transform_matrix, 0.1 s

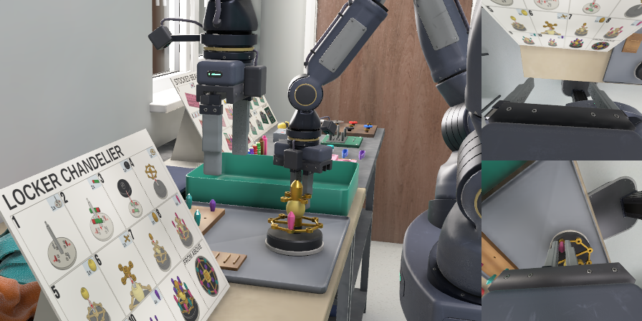R 388 -212 82, 0 0 -100, -93 38 0, 12. L 400 280 281, 0 0 -100, 0 -100 0, 110. Base. Camera 167 1071 461, 26 -94 -22, -96 -27 2
right matrix: -0.378 -0.926 0.000 0.388 -0.926 0.378 -0.003 -0.212 0.003 -0.001 -1.000 0.082; gripper: 0.012
left matrix: 1.000 0.000 -0.002 0.400 0.000 -1.000 -0.001 0.280 -0.002 0.001 -1.000 0.281; gripper: 0.110
base: 0.000 0.000 0.000

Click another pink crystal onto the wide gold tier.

right matrix: -0.378 -0.926 0.000 0.388 -0.926 0.378 -0.003 -0.212 0.003 -0.001 -1.000 0.076; gripper: 0.000
left matrix: 1.000 0.000 -0.002 0.400 0.000 -1.000 0.000 0.280 -0.002 0.000 -1.000 0.281
